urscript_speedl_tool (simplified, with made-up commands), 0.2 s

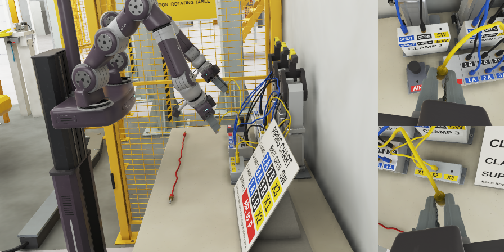R 55 463 1386, 43 85 31, 30 18 -94, 13. L 132 441 1851, 63 75 -19, -35 6 -93, 13. Base. Camera 702, -3 31 95, 100 8 0

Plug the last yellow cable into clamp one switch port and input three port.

right: speedl(in_tool([0.019, -0.028, 0.028, 0.12, 0.21, 0.27]), a=5)
right: rq_move(255)
left: speedl(in_tool([0.062, -0.014, 0.105, 0.00, 0.29, -0.28]), a=5)
left: rq_move(254)
set_base([0.000, 0.000, 0.00])
